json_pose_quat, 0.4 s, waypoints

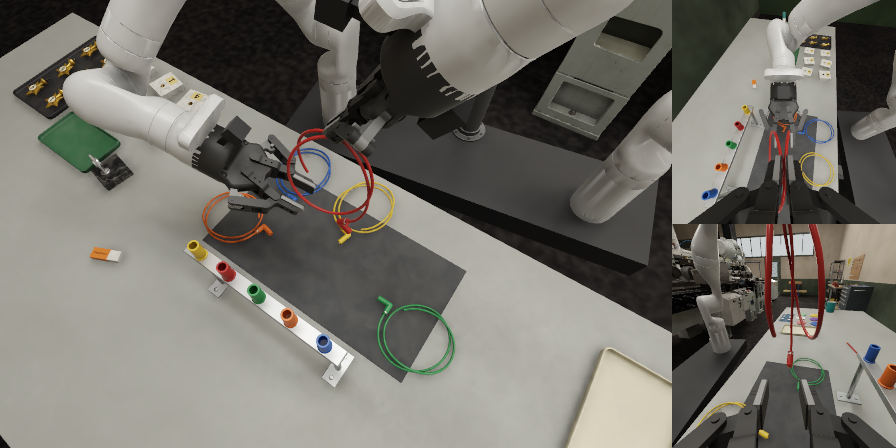R 480 -187 205, -5 95 -31, 100 5 0, 33. L 476 -99 385, 3 -62 -79, -100 -5 0, 4. Camera 720 27 678, -41 -25 -88, -44 89 -5
{"right": {"position": [0.480, -0.187, 0.205], "rotation": [0.425, -0.557, -0.589, -0.403], "gripper": 0.033}, "left": {"position": [0.476, -0.099, 0.385], "rotation": [0.227, 0.685, -0.652, 0.235], "gripper": 0.004}}

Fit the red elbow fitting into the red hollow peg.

{"right": {"position": [0.484, -0.128, 0.197], "rotation": [0.412, -0.590, -0.544, -0.432]}, "left": {"position": [0.476, -0.100, 0.385], "gripper": 0.000}}
